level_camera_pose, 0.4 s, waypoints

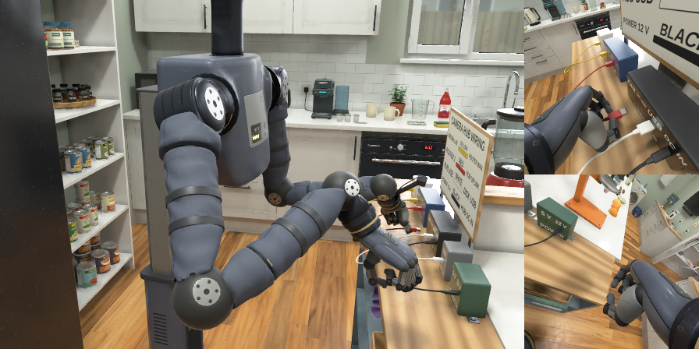R 252 469 756, 0 100 0, 95 0 -32, 4, tips 18 33 106, 18 61 108, 6 43 74, -10 40 66, -22 39 59. L 453 573 1257, 43 90 -9, -18 -1 -98, 3, tips 18 -34 107, 18 -59 109, 7 -45 63, -10 -43 56, -22 -41 51. Base. Camera 607, 0 30 95, 100 -1 0
R563617439500600500595500468004t500500500i500500500m500500500r500500500l500500500 L613643564543590491482499402003t500500500i500500500m500500500r500500500l500500500 B500500500

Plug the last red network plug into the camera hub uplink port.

Rt501500500i499500501l500500499 L620643563540591490481498402000t503475482i506524481
